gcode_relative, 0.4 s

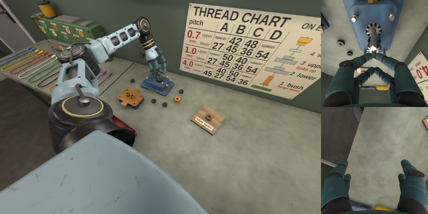R 376 -249 270, -1 0 -100, 66 75 -1, 112, tips 19 -66 131, 19 66 131, -19 66 131, -19 -66 131. L 482 451 111, 13 -47 -87, 96 27 0, 5, tips 19 9 131, 19 -12 131, -19 -5 130, -19 5 130. Base. Head 47 52. Camera 104 56 514, 42 44 -79, 73 -68 0

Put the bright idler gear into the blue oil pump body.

T2 G91 G1 X0.5 Y0.0 Z-3.4 A-0.4 B-0.3 C-0.5 S0.0
